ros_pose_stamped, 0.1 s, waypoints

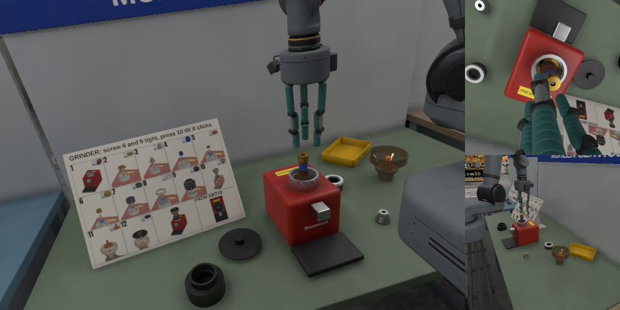R 434 173 257, 1 -1 -100, -92 39 -1, 37. Base. Camera -139 465 542, 88 -18 -44, -25 -96 -12
pose: {position: {x: 0.4339, y: 0.1728, z: 0.2567}, orientation: {x: 0.552, y: -0.834, z: 0.006, w: 0.001}}
gripper: {position: 0.0367}
base: {forward: 0.0000, left: 0.0000, turn_left: 0.000}

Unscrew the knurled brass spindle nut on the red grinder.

pose: {position: {x: 0.4229, y: 0.1860, z: 0.2487}, orientation: {x: 0.500, y: -0.866, z: 0.003, w: -0.001}}
base: {forward: -0.0003, left: 0.0007, turn_left: -0.001}
